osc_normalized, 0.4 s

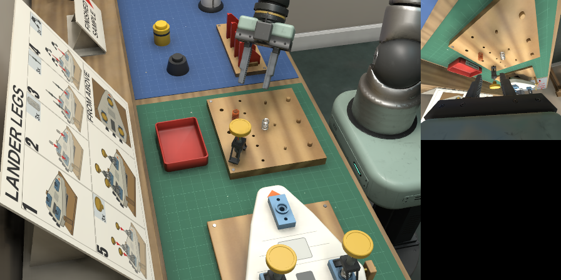R 376 18 116, 34 57 -74, -86 51 0, 40. Camera 641 798 796, -15 -67 -72, -98 21 1

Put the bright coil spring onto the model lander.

[-0.146, 0.094, -0.215, 0.002, 0.004, 0.261, 0.27]
